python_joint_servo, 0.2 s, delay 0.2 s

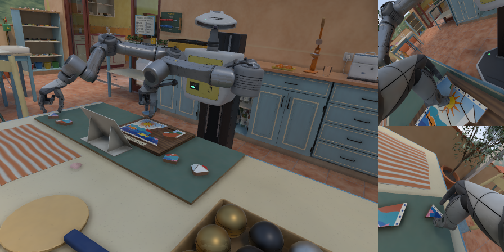R joints 82 71 -92 98 55 -65 91, 744 -416 46, 2 -1 -100, 84 -55 2, 26, tips 14 22 134, 16 80 135, 6 47 80, -11 44 71. L joints 84 44 -69 114 115 -57 -36, 494 -46 79, -2 -5 -100, 44 89 -5, 34, tips 12 -11 134, 16 -75 136, 7 -48 68, -11 -47 60. Torso joints 526. Base. Camera 1250 690 444, -77 -52 -37, -58 81 8
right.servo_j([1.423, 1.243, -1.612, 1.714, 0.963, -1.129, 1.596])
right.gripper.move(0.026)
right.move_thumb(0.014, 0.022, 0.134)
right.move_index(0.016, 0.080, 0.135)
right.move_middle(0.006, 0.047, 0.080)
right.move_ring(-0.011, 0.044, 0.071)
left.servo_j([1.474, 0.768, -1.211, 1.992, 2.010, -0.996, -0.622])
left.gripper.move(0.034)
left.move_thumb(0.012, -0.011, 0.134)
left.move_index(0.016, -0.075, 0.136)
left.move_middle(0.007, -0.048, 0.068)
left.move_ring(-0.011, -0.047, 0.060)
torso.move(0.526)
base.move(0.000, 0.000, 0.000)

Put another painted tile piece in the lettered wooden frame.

right.servo_j([1.419, 1.242, -1.613, 1.714, 0.960, -1.126, 1.599])
right.gripper.move(0.025)
right.move_thumb(0.014, 0.021, 0.134)
left.servo_j([1.415, 0.759, -1.112, 1.843, 2.239, -1.385, -1.155])
left.gripper.move(0.019)
left.move_thumb(0.012, -0.021, 0.133)
left.move_index(0.017, -0.066, 0.134)
torso.move(0.529)
